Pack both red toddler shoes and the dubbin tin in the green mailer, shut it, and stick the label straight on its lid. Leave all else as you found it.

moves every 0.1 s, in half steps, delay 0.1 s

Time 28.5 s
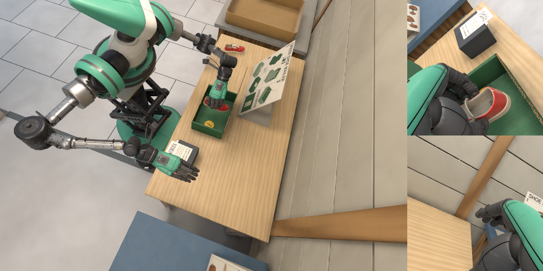C565 R498703303553585494575450457096t515488623i521606624m504606625r487607622l472604602e369674323 L531724398500600500535500594027t515474624i521433625m504432625r488433622l472436609e522716489

L499524502500504500500
L499550502500510500500
L501576503
L499584502
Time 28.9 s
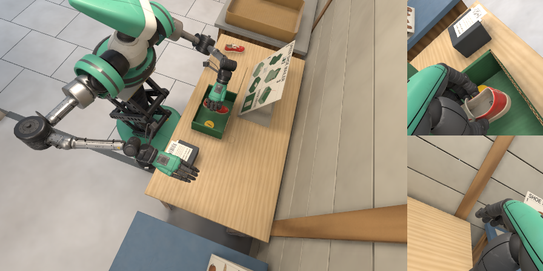C565 R498703303553585494575450457096t515488623i521606624m504606625r487607622l472604602e369674323 L531733398500600500539500592027t515474624i521433625m504432625r488433622l472436609e520719491

L497578501r500503499
L498560499
L500546500
L499536502t499485496i500509498m501506498
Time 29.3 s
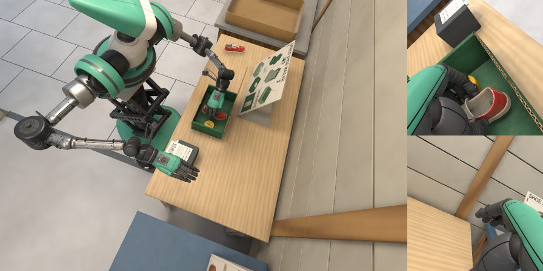C565 R498703303553585494575450457096t515488623i521606624m504606625r487607622l472604602e369674323 L531747398500600500539500592027t515474624i521433625m503432625r488433621l472436609e517724493

L499518502t500495499i500503499m500502499r500501500
L500504500t500501500i500499500m500499500r500499500l500499500
Li500498500m500498500r500498500l500498500
Lt500501500i500498500m500498500r500497500l500497500
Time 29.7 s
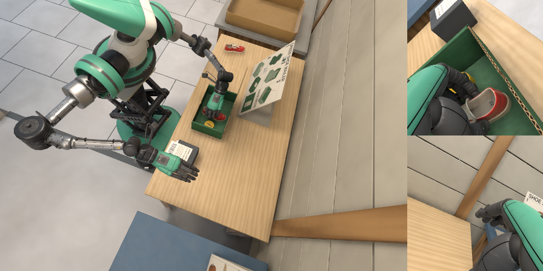C565 R498703303553585494575450457096t515488623i521606624m504606625r487607622l472604602e369674323 L531749398500600500539500592032t515477624i521431625m504431625r488432621l472435609e516724494

Lt500501500i500498500m500498500r500497500l500497500
Lt500505500i500495500m500494500r500493500l500493500
Lt500507500i500493500m500493500r500492500l500488500
Lt500505500m500495500l500489500
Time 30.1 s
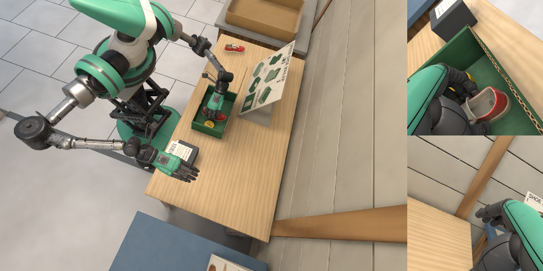C565 R498703303553585494575450457096t515488623i521606624m504606625r487607622l472604602e369674323 L531749398500600500539500592039t515480624i521427625m504426625r488427622l472429610e516724494

hold
L500494500
L500470500
L500444500
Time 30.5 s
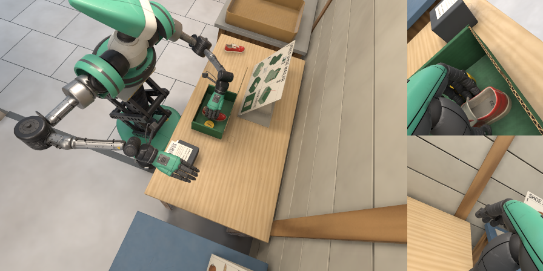C565 R498703303553585494575450457096t515488623i521606624m504606625r487607622l472604602e369674323 L531748398500600500539500592046t515484624i521423625m504423625r488422621l472420610e516724494

L500422500
L501414503t500503500i500497500m500497500r500497500l501497500
L505414515t500504500i500496500m500496500r500496500l501496500e523462496
L513426533502498501500
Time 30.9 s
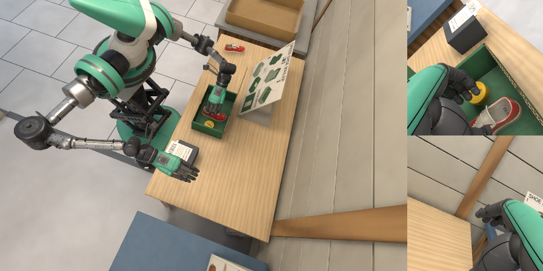C565 R498703303553585494575450457096t515488623i521606624m504606625r487607622l472604602e369674323 L531730399500600500539500592051t515486624i521421625m504420625r488420621l473418610e521718491

L529456564500496500500r500498500
L541484590500494500500
L546502605500492500500
L546506605501492503500
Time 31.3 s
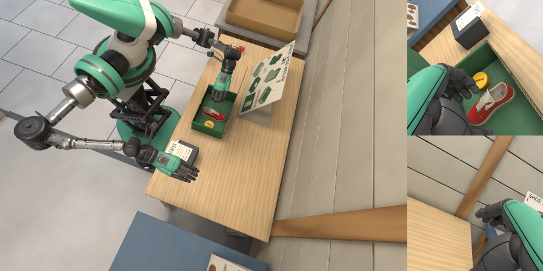C565 R498703303553585494575450457096t515488623i521606624m504606625r487607622l472604602e369674323 L539724415500600500535500594054t515488624i521419625m504419625r488418621l473416610e520714505

L547506603501492503500
L550506600502492501500
L554506601501492498500
L554506600502492501500
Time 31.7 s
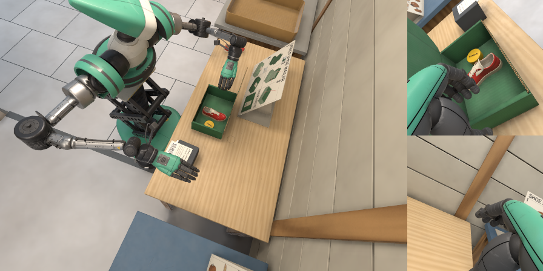C565 R498703303553585494575450457096t515488623i521606624m504606625r487607622l472604602e369673323 L549726437500600499530500595054t515488624i521419625m504419625r488418621l473416610e514710521

L557506598502490501500
L558506597502490501500
L559506597500490500500
L563506594500490500500
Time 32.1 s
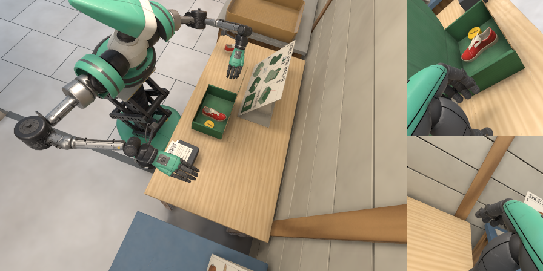C565 R498703303553585494575450457096t515488623i521606624m504606625r487607622l472604602e369673323 L559727455500600500524500597054t515488624i521419625m504419625r488418621l473416610e510706528

L565506593503490499500
L566506591503490499500
L569506588503492499500
L572506587502490501500
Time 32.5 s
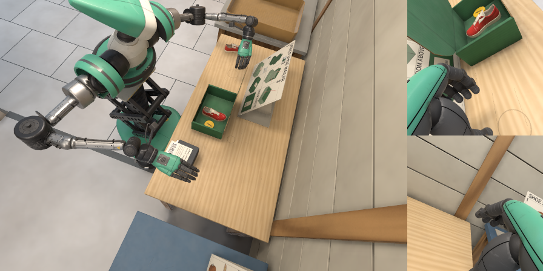C565 R498703303553585494575450457096t515488623i521606624m504606625r487607622l472604602e369673323 L575728476500600500516500599054t515488624i521419625m504419625r488418621l473416610e509703531

L573504583503490499500
L573504579503490499500
L561504566503492499500
L542504546
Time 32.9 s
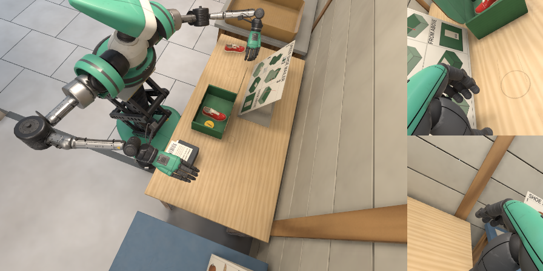C565 R498703303553585494575450457096t515488623i521606624m504606625r487607622l472604602e369673323 L589729493499600500509501600054t515488624i521419625m504419625r488418621l473416610e516701525

L524502522501498498500
L509498505
hold
hold
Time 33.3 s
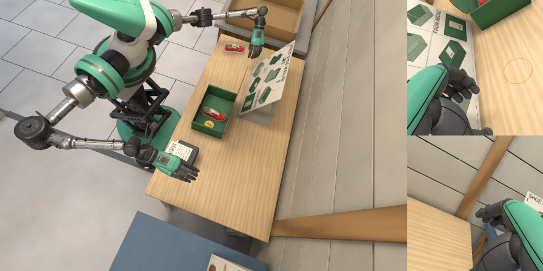C565 R498703303553585494575450457096t515488623i521606624m504606625r487607622l472604602e369674323 L592729496500600500508500600054t515488624i521419625m504419625r488418621l473416610e518699522

B499500502
B493500513
B484499530
B475497545
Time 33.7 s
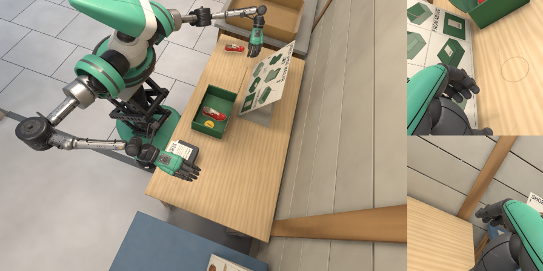C565 R502704307553585496577450460096t515488623i521606624m504606625r487607622l472604602e371674323 L588730503499600500505500600054t515488624i521419625m504419625r488418621l473416610e512700528

B472497550
B475498544
B485499527
hold
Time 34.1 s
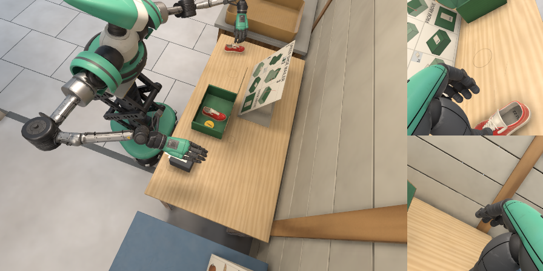C565 R506702323553584502581449470096t515488623i521606624m504606625r487607622l472604602e376673322 L569729527501600499493501600054t515488624i521419625m504419625r488418621l473416610e495699540

hold
hold
hold
hold
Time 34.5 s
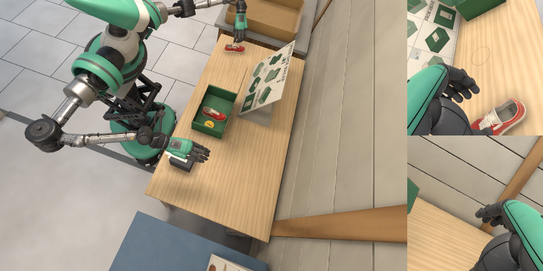C565 R508704322553585502581450470096t515488623i521606624m504606625r487607622l472604602e377674322 L570730527500600500493500600054t515488624i521419625m504419625r488418621l473416610e492700542

hold
hold
hold
hold
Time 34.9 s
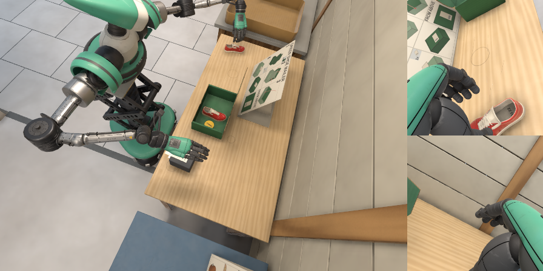C565 R507703322553585502581450470096t515488623i521606624m504606625r487607622l472604602e377674322 L570729527500600500492500600054t515488624i521419625m504419625r488418621l473416610e492700542

hold
L496518499500496500500
L496540499500494500500
L494558498500492500500
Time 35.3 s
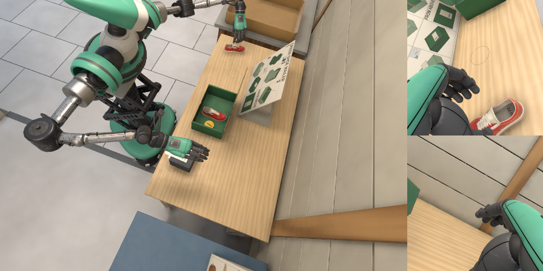C565 R507703322553585502581450470096t515488623i521606624m504606625r487607622l472604602e377673322 L569732527500600500491500600054t515488624i521419625m504419625r488418621l473416610e491700542

L496560499500494500500
L496554499500496500500
L498546499t500496500i500503500m500503500r500503500l500501500
L498540499500498500500t500491500i500508500m500509500r500508500l500507500
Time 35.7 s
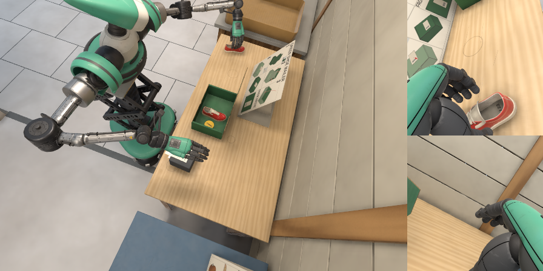C565 R507703322553585502581450470096t515488623i521606624m504606625r487607622l472604602e377674322 L569745527500600500487500599053t515487624i521420625m504419625r488419622l473417610e488705544

L498534499t500488500i500512500m500512500r500512500l500510500
L500520500t500489500i500512500m500512500r500512500l500510500
L500506500t500491500i500507500m500505500r500505500l500510500
Lt500501500i499500500m501500500r500501500l500504500
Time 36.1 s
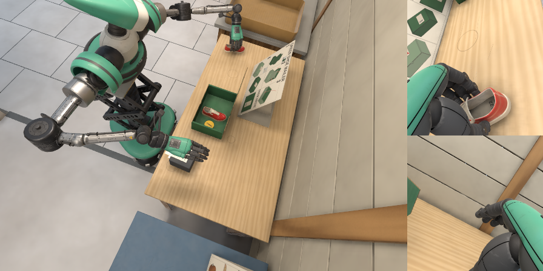C565 R507703322553585502581450470096t515488623i521606624m504606625r487607622l472604602e377673322 L569749527500600500486500599032t515478625i521431626m504431626r487430622l473429610e487707544

Lt500491498i499503499m500501499r500501500l500504500
Lt501483495i499508498m500504498r500503499
Lt502478493i500511497m500506498
L500500500r500504499
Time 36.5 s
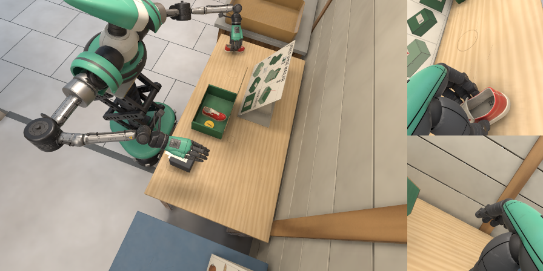C565 R507703322553585502581450470096t515488623i521606624m504606625r487607622l472604602e377674322 L569749527500600500486500599029t516475624i521430625m504431625r487430622l473433610e487707544

Lt501479494i500514497m501508498l500503500
hold
Lm500507498
L500496500
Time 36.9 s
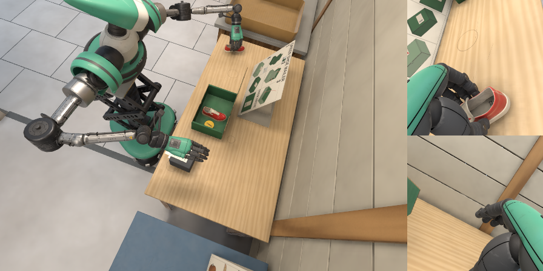C565 R507703322553585502581450470096t515488623i521606624m504606625r487607622l472604602e377674322 L569749527500600500486500599027t516474624i521432625m504433625r487432621l472435610e487707544

L500476500
L501452498
L496436488500502500500
L492434471500504500500
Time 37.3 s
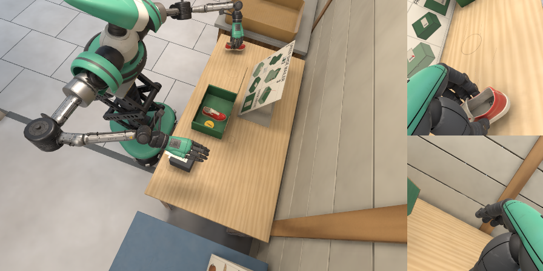C565 R507703322553585502581450470096t515488623i521606624m504606625r487607622l472604602e377674322 L569741526500600500487500599027t516474624i521432625m504433625r487432621l473435610e488705544

L482450440500508500500
L474468411500510500500
L467482396500512500500t499480494e492510503
L466484391498512499500e496510499
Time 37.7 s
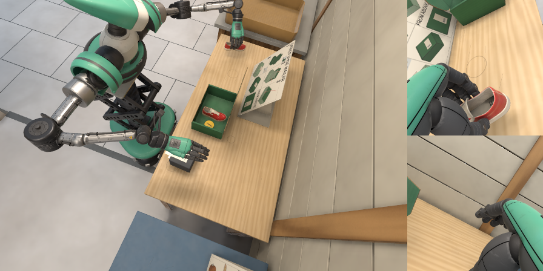C565 R507703322553585502581450470096t515488623i521606624m504606625r487607622l472604602e377674322 L564734510500600501494499600027t516474624i521432625m504433625r487432621l473435610e486705545

L464484390497512501500
L463484390497512501500
L462484392498514499500
L461486393500514500500
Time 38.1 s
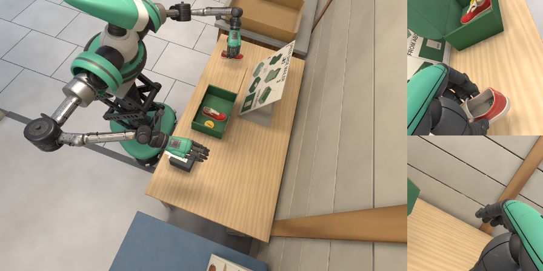C565 R507703322553585502581450470096t515488623i521606624m504606625r487607622l472604602e377674322 L556731487500600500503500600027t515474624i521432625m504433625r487432621l473435610e488709542

L464484392500512500500
L464484392498512499500
L462484392498514499500
L464486392498514499500
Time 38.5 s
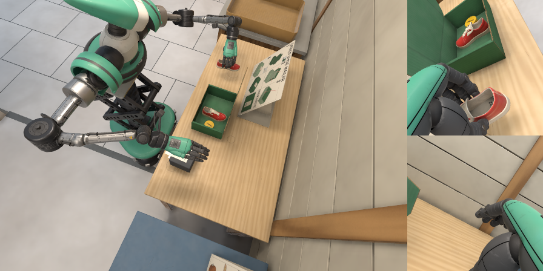C565 R507703322553585502581450470096t515488623i521606624m504606625r487607622l472604602e377674322 L549728464500600500512500599027t515474624i521432625m504433625r487432621l473435610e493712533

L466484391498514499500
L466486391500514500500
L469486390500516500500
L473488389498516499500
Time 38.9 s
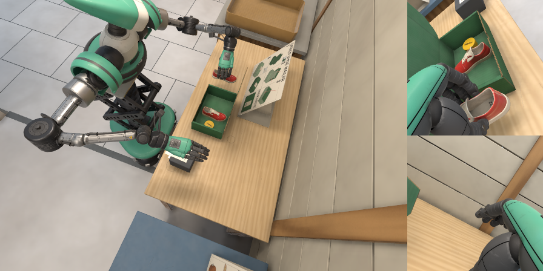C565 R507703322553585502581450470096t515488623i521606624m504606625r487607622l472604602e377674322 L542725442500600501523499597027t515474624i521432625m504433625r487432621l473435610e500714518

L478488389498516499500
L481490392498516499500
L488494408500514500500
L492496431500512500500
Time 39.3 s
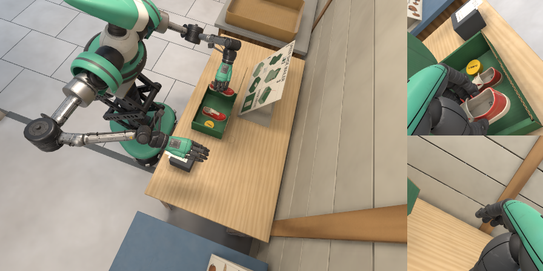C565 R507703322553585502581450470096t515488623i521606624m504606625r487607622l472604602e377674322 L538724420500600501533500594027t515474624i521432625m504433625r487432621l473435610e505712501

L496498464
L498498489
hold
L499498502498500499500
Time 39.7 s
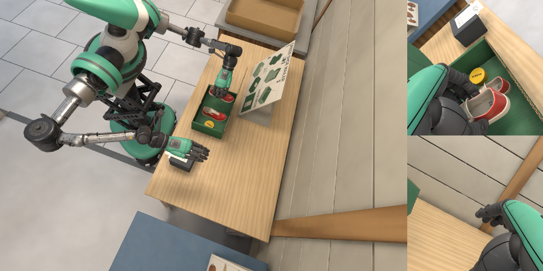C565 R507703322553585502581450470096t515488623i521606624m504606625r487607622l472604602e377674322 L538723415500600500536500593027t515474624i521432625m504433625r487431621l473435610e506711496

L501504503
L502524505500498500500
L502550507500496500500
L502574507e486526520
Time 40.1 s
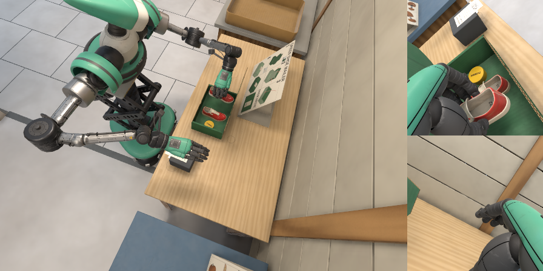C565 R507703322553585502581450470096t515488623i521606624m504606625r487607622l472604602e377674322 L538729415500600500535500594027t515474624i521432625m504433625r487431621l473435610e505714498

L500584504
L499574502500500500500
L498560499
L498544499
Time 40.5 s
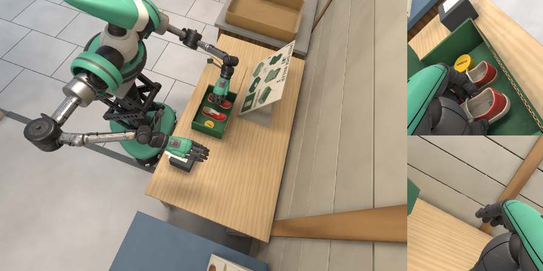C565 R507703322553585502581450470096t515488623i521606624m504606625r487607622l472604602e377673322 L538743416499600500535500594027t515474624i521432625m504433625r487431621l473435610e502718500

L498534499t500485497i500509498m500504499
L500518500t500495499i500503499m500501499r500501500
Lt500501500i500499500m500499500r500499500l500499500
Li500498500m500499500r500498500l500498500
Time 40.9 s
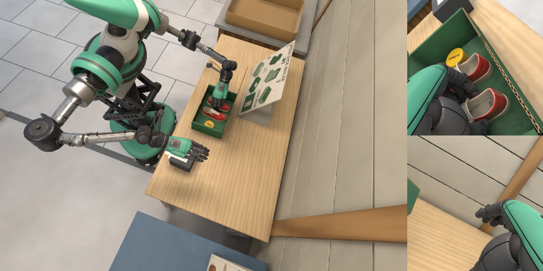C565 R507703322553585502581450470096t515488623i521606624m504606625r487607622l472604602e377673322 L538749416500600500534500594029t515476624i521432625m504432625r487431622l473435610e501721501

Lt500501500i500498500m500498500r500498500l500497500
Lt500501500i500498500m500498500r500497500l500497500
Lt500505500i500494500m500494500r500495500l500493500
Lt500508500i500493500m500493500r500493500l500488500
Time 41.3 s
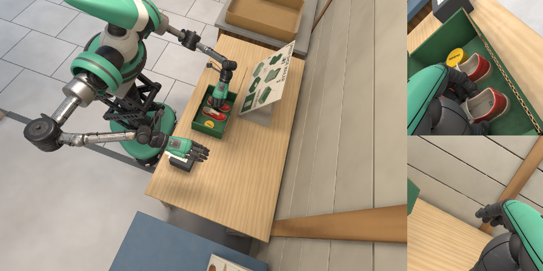C565 R507703322553585502581450470096t515488623i521606624m504606625r487607622l472604602e377673322 L538749416500600500534500594036t515479624i521428626m504429625r487427622l472431610e501721501

Lt500505500i500495500l500489500
hold
R503496503502500501500t500503501i500497501m500497500r500497500l500498501 L499492502
R515486512511496500500t500508501i500492501m500491500r500491500l500494503 L499470502
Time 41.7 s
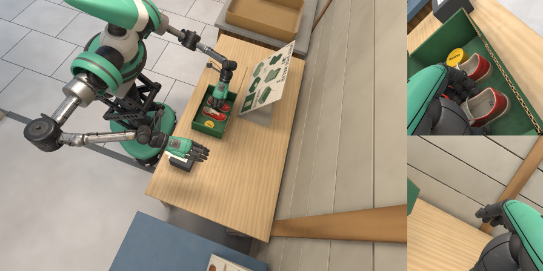C565 R507703323553585503581450470096t515488623i521605624m504606625r487606622l472604603e377674322 L538748416500600500535500594046t515484624i521423626m504423625r487422622l472420610e501721501

R529476526519494501500t500512501i500489501m500488500r500488500l500492504 L500442500
R542464537530490501500t500512500i500488500m500488500r500488500 L501420498
R551456545536488501500t500511500i500489500m500488500r500488500l501495502 L502412501499498502500t500496500i500504500m500503500r500503500l500501499
R556454549538486502500t500512500i500489500m500488500r500488500l501493503 L503412503498490506500t500494500i500506500m500505500r500509500l500507499
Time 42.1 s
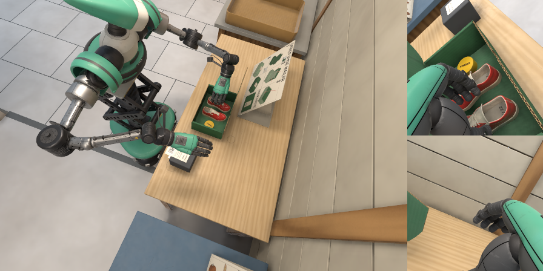C565 R515696330552583523584457466072t515503624i521590625m504591625r488591622l472596607e387686319 L538734416500600500534500594045t515483624i521423626m504424625r487422622l472420610e504716500

R556454551538486502500t500514500i500489500m500488500r500488500l500489503 L505422508496482511500i500506500m500505500r500505500l500510500
R556454551539488500500t500512500i500489500m500488500r500488500l500485502 L507448511494474515500t500496500i500506500m500505500r500505500l500506500
R556454551539488500500t500510500i500488500m500488500r500488500l500487500 L508472514493470519500t500497500i500505500m500505500r500504500l500504500
R556456551538488502500t500509500i500488500m500488500r500488500l500490499 L508484518490468520500t500497500
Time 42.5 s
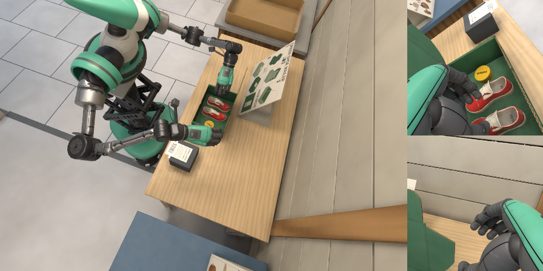C565 R527686342547573549587468464043t515518624i521576626m504575625r488575622l473579609e407698320 L539722418490599495518507598032t515477624i521431626m504430625r487430622l472429609e505713501

R556456549538488502500t500509500i500494500m500495500r500495500l500490500 L509486521490466520500t500497500
R556456549538488502500t500502500i500495500m500495500r500495500l500495500 L511482521490466520500t500496499i500503499
R553458548536488501500t500503500r500498500l500495500 L510480523492466521500t500499500i500500499
R545464540530492499500t500502499m500499499 L512478526492468521500t500498500i500501500m500501500
